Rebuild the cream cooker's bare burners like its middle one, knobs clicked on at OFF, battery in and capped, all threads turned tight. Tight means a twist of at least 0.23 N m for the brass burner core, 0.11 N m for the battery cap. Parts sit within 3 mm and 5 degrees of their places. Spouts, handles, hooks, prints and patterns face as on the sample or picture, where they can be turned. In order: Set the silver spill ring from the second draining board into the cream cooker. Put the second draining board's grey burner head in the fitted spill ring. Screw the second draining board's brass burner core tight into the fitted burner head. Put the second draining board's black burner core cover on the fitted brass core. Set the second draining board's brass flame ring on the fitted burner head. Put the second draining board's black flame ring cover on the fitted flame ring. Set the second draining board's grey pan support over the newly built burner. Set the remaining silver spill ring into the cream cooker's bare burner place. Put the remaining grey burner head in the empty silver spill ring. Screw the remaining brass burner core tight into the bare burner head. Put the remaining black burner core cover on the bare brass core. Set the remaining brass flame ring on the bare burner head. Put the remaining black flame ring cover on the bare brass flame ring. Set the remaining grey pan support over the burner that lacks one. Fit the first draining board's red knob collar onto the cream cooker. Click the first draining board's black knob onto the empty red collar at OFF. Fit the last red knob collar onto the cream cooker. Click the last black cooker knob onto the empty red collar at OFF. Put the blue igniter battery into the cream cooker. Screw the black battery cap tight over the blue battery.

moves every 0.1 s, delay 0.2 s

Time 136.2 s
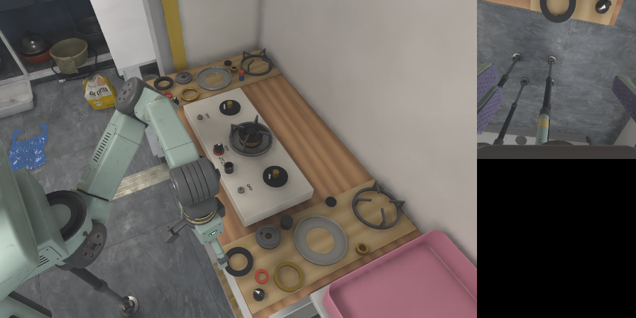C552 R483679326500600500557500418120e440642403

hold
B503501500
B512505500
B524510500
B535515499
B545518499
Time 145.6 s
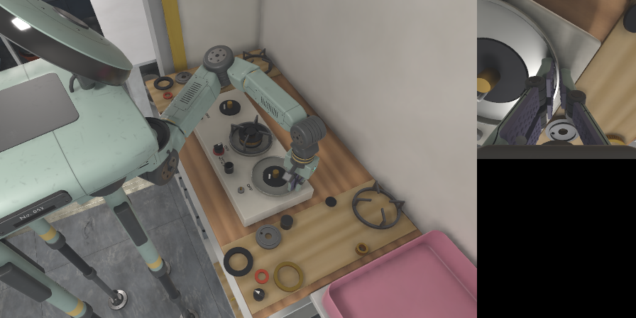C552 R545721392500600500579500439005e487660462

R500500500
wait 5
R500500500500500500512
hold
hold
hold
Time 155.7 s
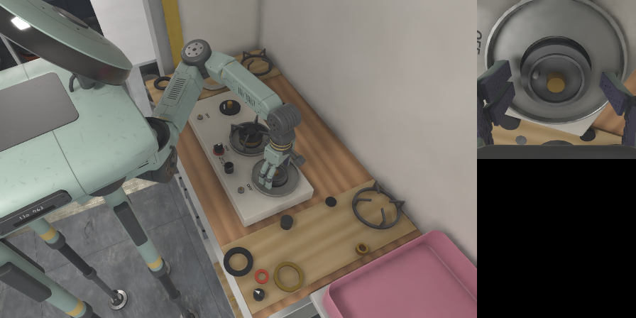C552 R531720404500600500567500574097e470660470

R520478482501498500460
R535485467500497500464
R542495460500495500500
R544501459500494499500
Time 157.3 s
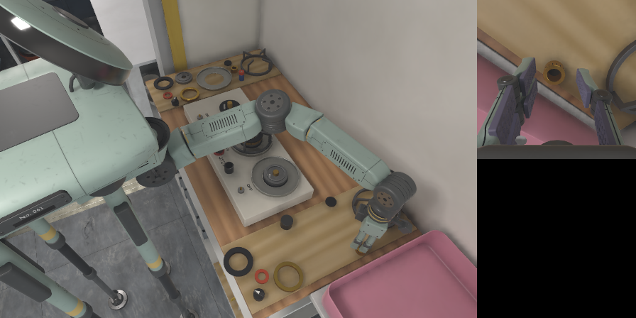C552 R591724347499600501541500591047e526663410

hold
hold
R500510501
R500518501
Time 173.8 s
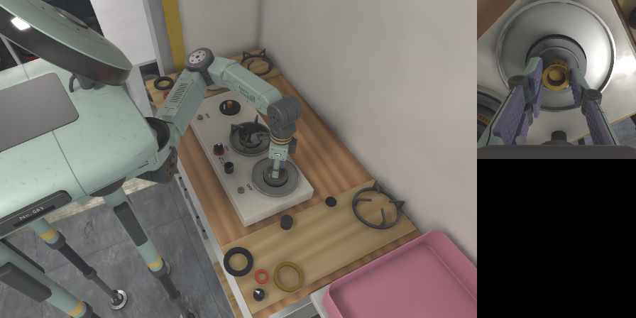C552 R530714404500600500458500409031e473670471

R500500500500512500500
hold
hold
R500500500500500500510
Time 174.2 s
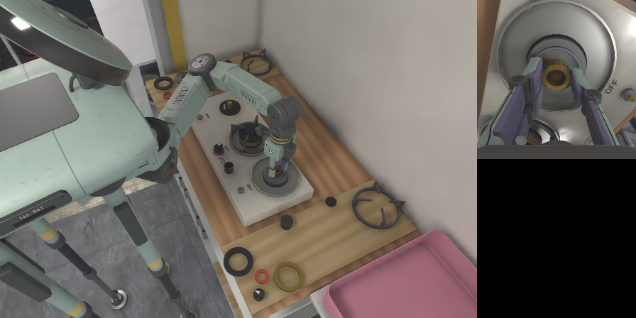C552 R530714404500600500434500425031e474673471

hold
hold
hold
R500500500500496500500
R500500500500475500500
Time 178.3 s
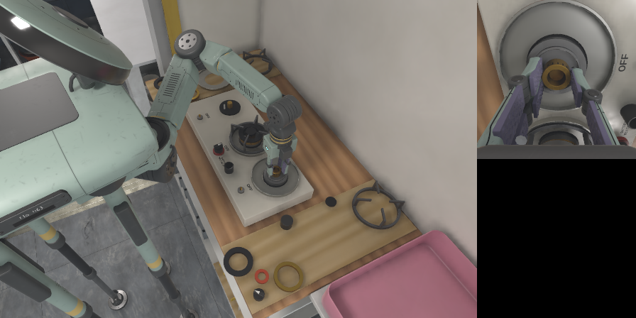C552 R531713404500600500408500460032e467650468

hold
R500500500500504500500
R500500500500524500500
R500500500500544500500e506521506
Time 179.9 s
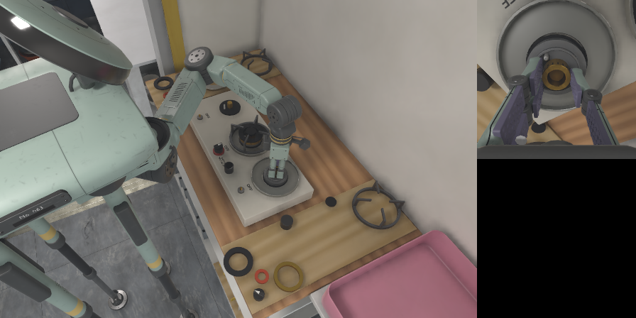C552 R530714404500600500543500590031e472667471

R500500500500556500500e500500500
R500500500500556500500e500497499
R500500500500557500500
R500500500500557500500e499497500
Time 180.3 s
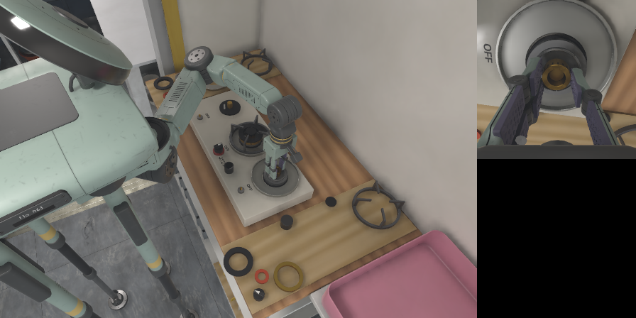C552 R530714404500600500596500529031e472666471

R500500500500557500500e499497500
R500500500500556500500e501502500
R500500500500557500500e500500500
R500500500500557500500
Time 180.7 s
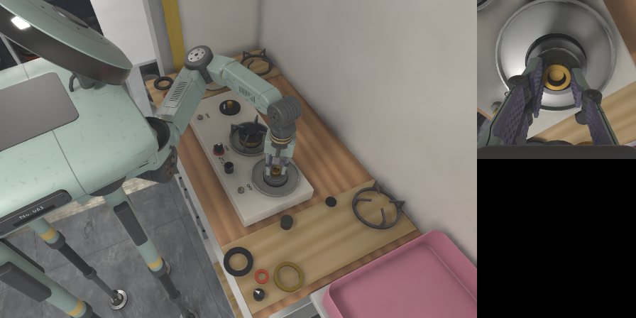C552 R531714404500600500591500458031e472667471

R500500500500556500500e499497500
R500500500500557500500e499497500
R500500500500557500500e501502500
R500500500500557500500e500500500
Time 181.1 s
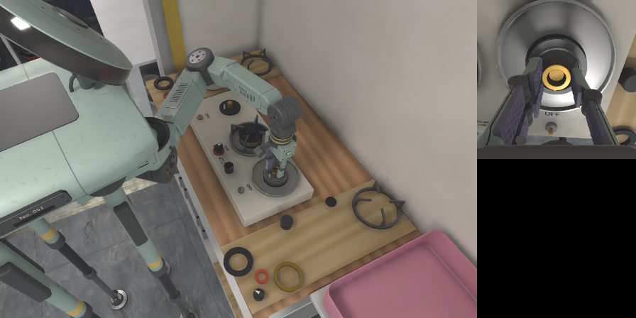C552 R531714404500600500520500402031e472666471

R500500500500556500500
R500500500500553500500
R500500500500533500500
R500500500500513500500
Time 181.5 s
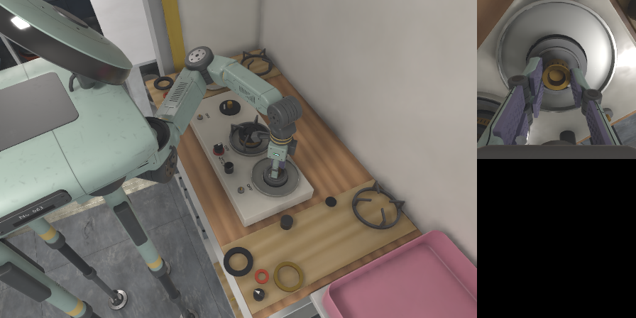C552 R531714404500600500450500413031e473669471

hold
hold
R500500500500500500510
R500500500500500500509
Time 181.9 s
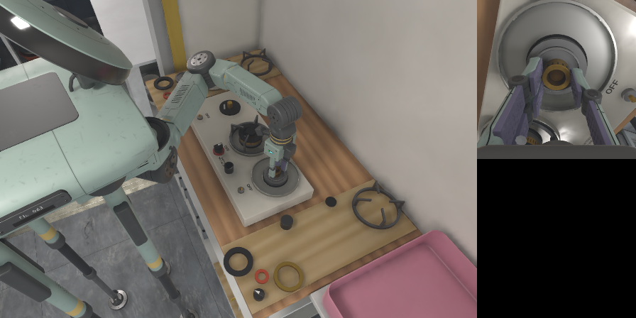C552 R531714404500600500434500425031e473670471

hold
hold
R500500500500496500500
R500500500500475500500e496489500
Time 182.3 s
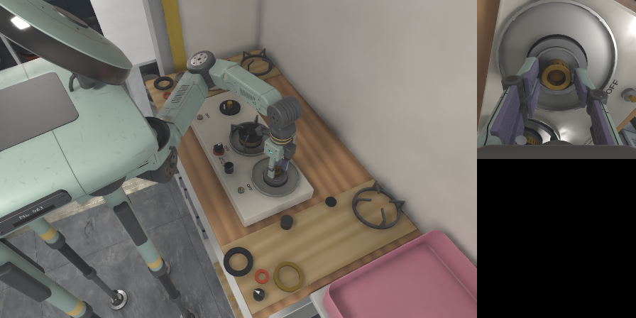C552 R531714404500600500434500425041e473670471

R500500500500452500500
R500500500500442500500
R500500500500439500500
R500500500500440500500
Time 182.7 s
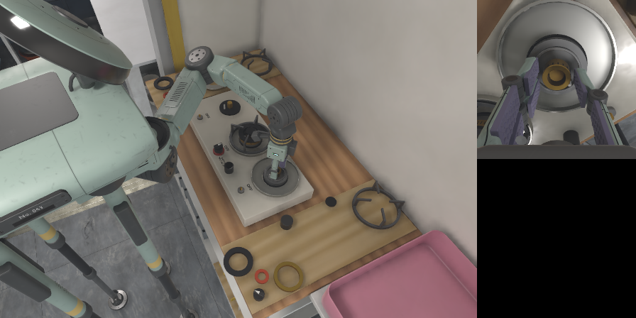C552 R531714404500600500486500401041e471664471

R500500500500439499500e491476496
R500500500500439499500
R500500500499440500500e496491498
R500499500499438500500e497494499
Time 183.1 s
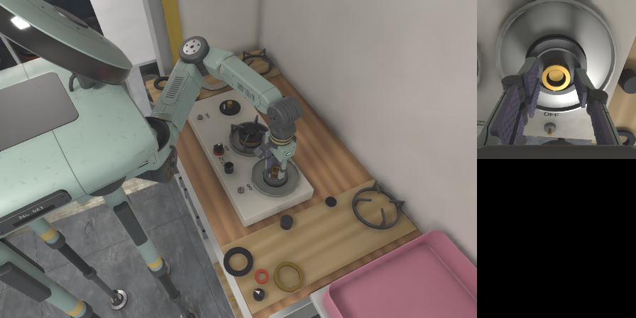C552 R531714404500600501568500427041e468654469

R500500500500439500500e500500500
R500500500500440500500e499497499
R500500500500439500500e500502501
R500500501500440500500e499497499
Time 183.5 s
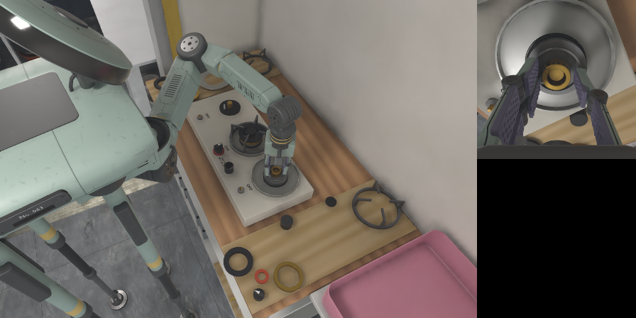C552 R531714404500600500600500509041e468653469

R500500500500439500500e500501500
R500500500500439500500e500500500
R500500500500440500500e501504501
R500500500500439500500e500498499
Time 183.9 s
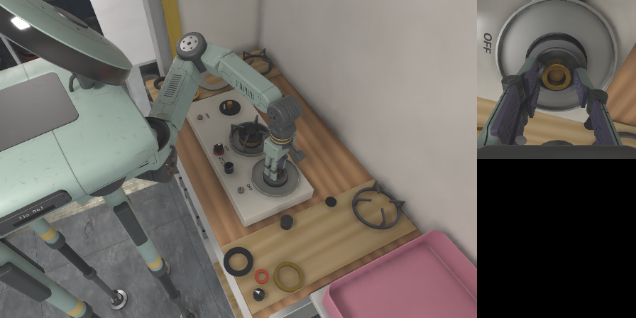C552 R531714404500600500556500583041e468653469

R500500500500439500500e500501500
R500500500500438500500e499496499
R500500500500439500500e501501500
R500500500500440500500e500502501
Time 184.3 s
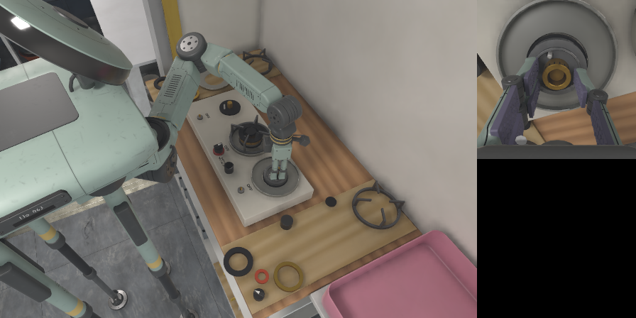C552 R531714404500600500459500591041e467652469

R500500500500439500500e501502500
R500500500500439500500e500500500
R500500500500439500500e500498499
R500500500500439500500e498491497
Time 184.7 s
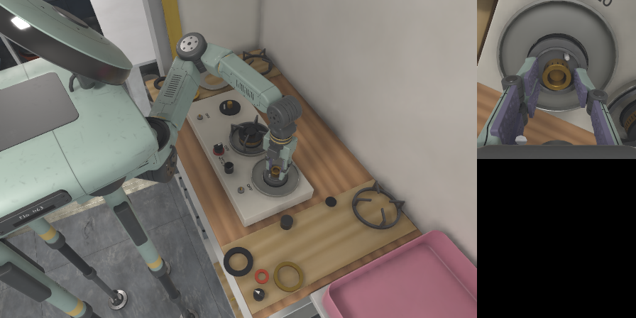C552 R531714404500600500407500536041e468653469

R500500500500444500500
R500500500500464500500
hold
R500500500
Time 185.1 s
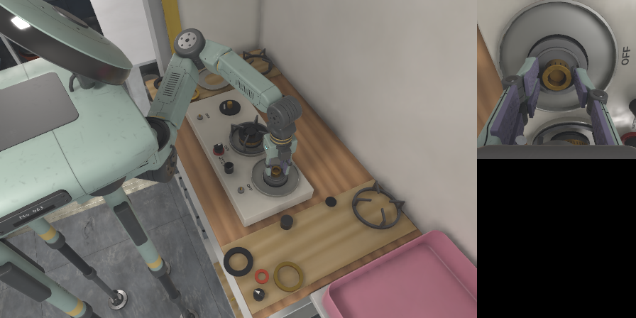C552 R531714404500600500408500460041e466648467

R500500500500500500500
hold
hold
R500500500500500500483
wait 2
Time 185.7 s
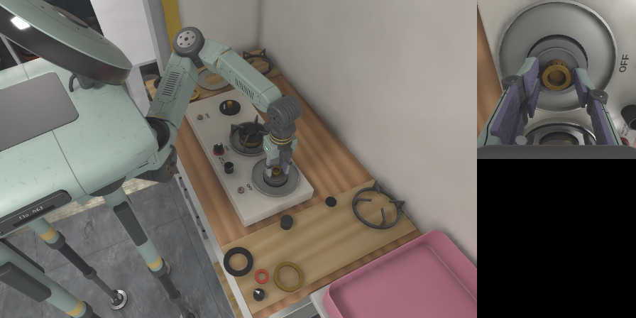C552 R531714404500600500408500460040e466647467

hold
hold
hold
hold
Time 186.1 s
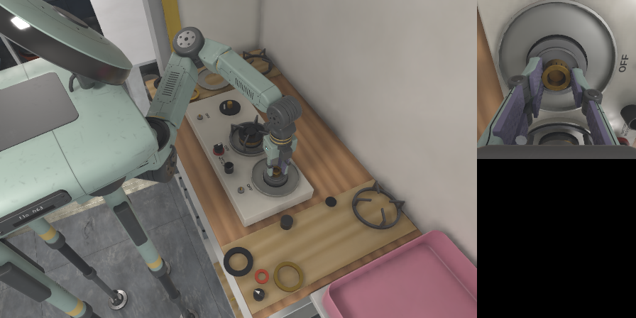C552 R530714404500600500408500460032e466647467

hold
R500500500500504500500
R500500500500523500500
R500500500500544500500
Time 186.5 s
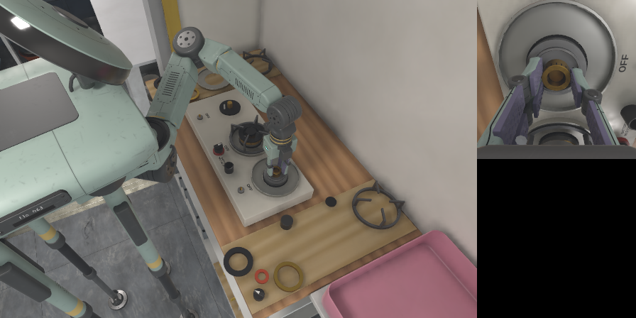C552 R530714404500600500408500461031e466647467

R500500500500554500500e507525507
R500500500500556500500
R500500500500556500500
R501500500500556500500
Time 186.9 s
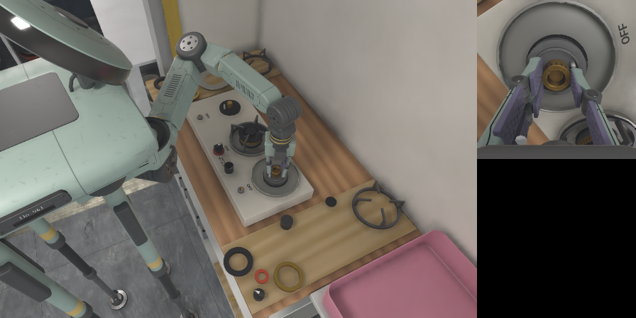C552 R530714404500600500406500533031e469657470

R501500500500557500500
R501500500500556500500e508522502
R501500500500556500500
R501500500500556500500e501501500
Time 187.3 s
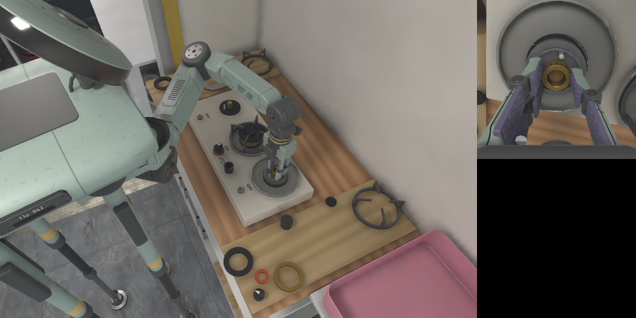C552 R530714404500600500452500588031e471666471

R501500500500557500500
R501500500500556500500e500496499
R501500499500557500500e501498499
R500500499500556500500e502501499
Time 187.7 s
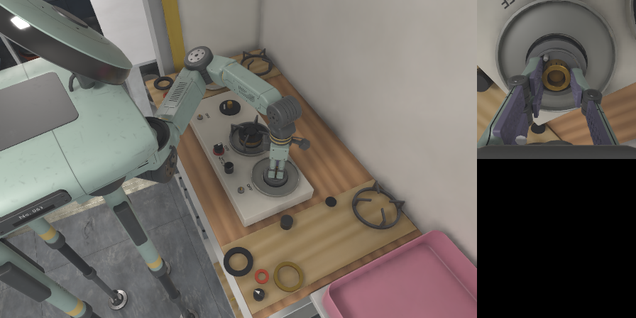C552 R530714404500600500533500595031e472667471

R500500499500556500500e500499500
R500500499500557500500
R500500499500557500500e500496499
R500500499500556500500e499496500
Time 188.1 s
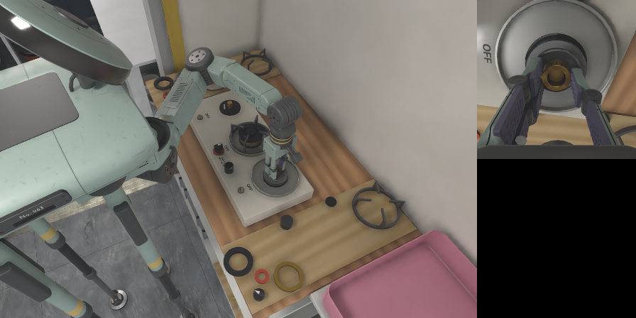C552 R531714404500600500596500529031e472668471

R500500499500557500500e500502501
R500500499500557500500e499500501
R500500499500558500500e501502500
R500500499500557500500e498495500
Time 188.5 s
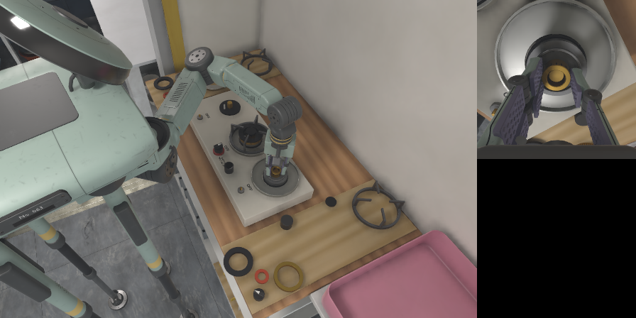C552 R531714404500600500591500459031e472667471

R500500500500483500500e499498500
R500500500500461500500
hold
hold
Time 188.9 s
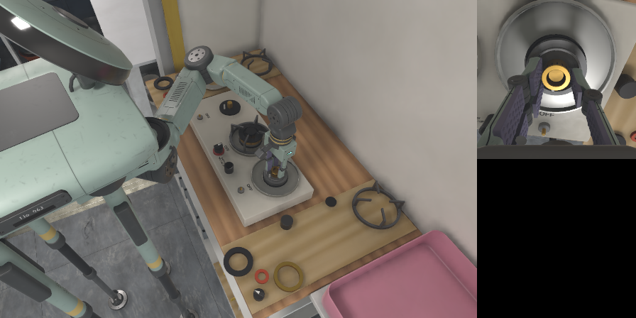C552 R530714404500600500579500439032e472667471

hold
R500499500500512500490
R500498500500523500500e500499500
R500498501500520500500
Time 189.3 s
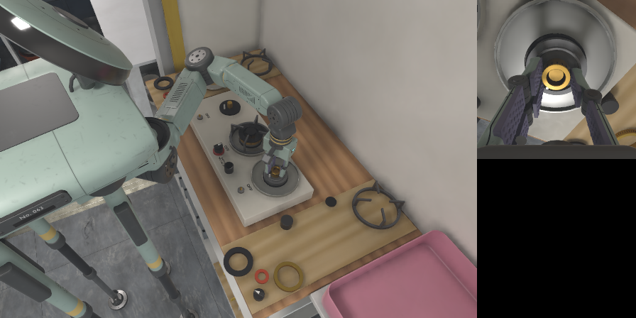C552 R530714404500600500581500442031e472667471

R500499500500509500500
hold
hold
hold
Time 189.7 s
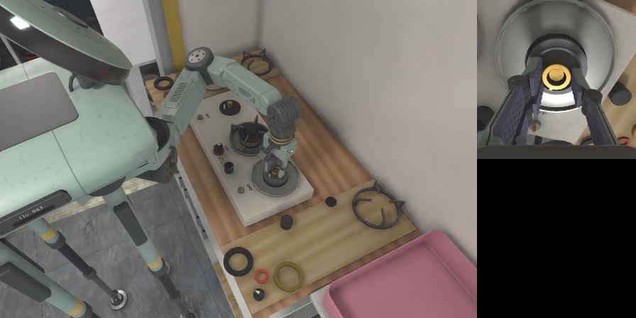C552 R530714404500600500569500427032e472667471

hold
R500499500500501500514
hold
hold
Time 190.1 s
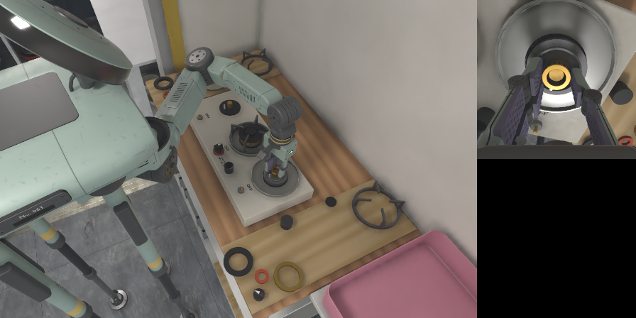C552 R530714404500600500567500426032e472667471

hold
hold
hold
hold
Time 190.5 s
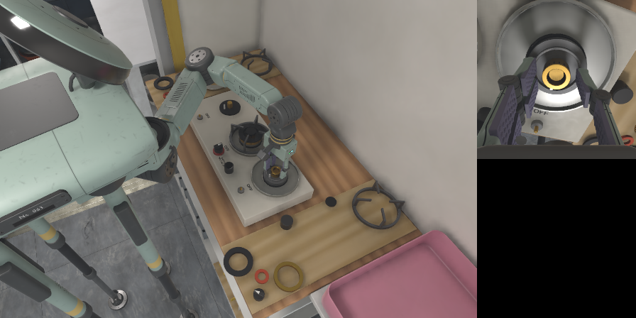C552 R530714404500600500567500426046e472667471

hold
R503488499500500500505
R508477497
R525478491500497500500
R543486484500495500500
R553497480500493500500
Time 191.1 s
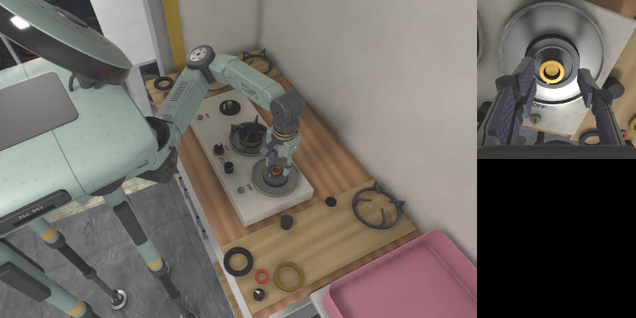C552 R535707402500600500568500427050e477663469

R555505480500491499500
R555514481500489499500
R551522482501489499500
R547532483500490499500
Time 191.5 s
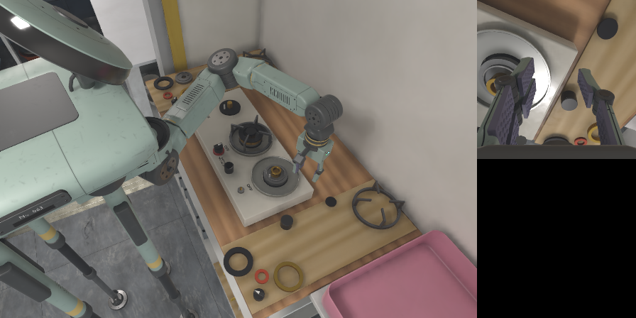C552 R558708394499600500577500436050e495661457

R540538485500490499500
R526538491500491499500
R513533495500494498500
R505520499500497498500
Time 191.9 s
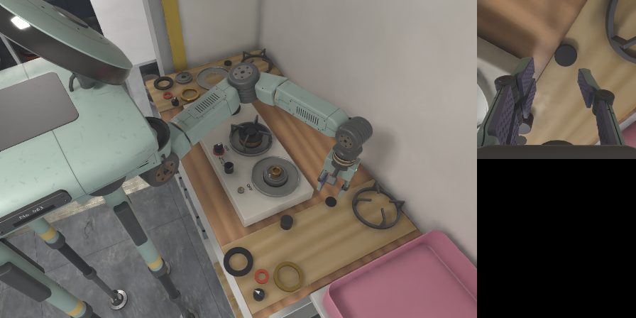C552 R575724387499600500586501449050e508667447

R501507500
hold
hold
R500509500
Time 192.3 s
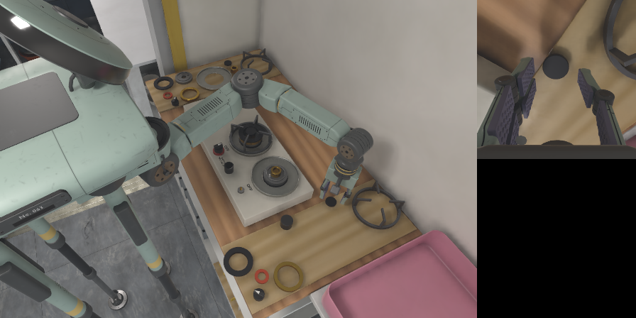C552 R576727387500600500587500450051e508669447

R499517500
R499517500
R500512501
R500506500
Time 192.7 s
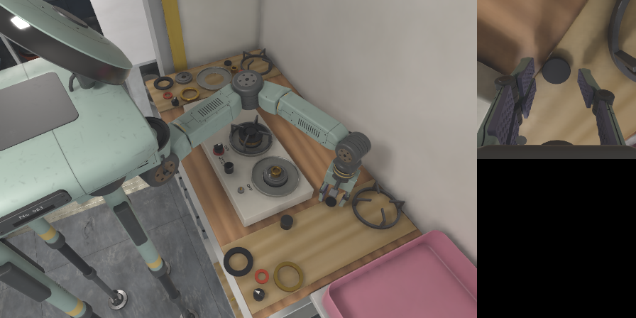C552 R576732387500600500586500450051e508672448

hold
R500500500
hold
R500500500500500501460
R500500500500500501460
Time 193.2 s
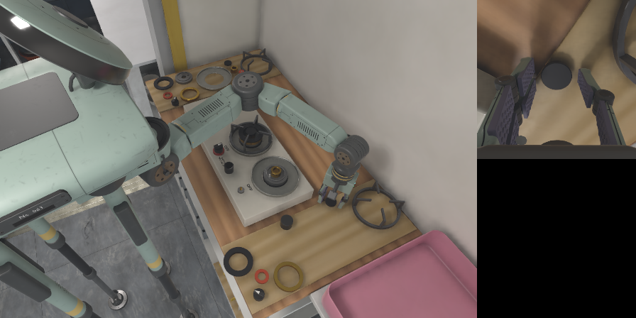C552 R576734387500600500586500450051e508673448

R500500500500500500460
R500500500500500500460
R500500500500500500461
hold
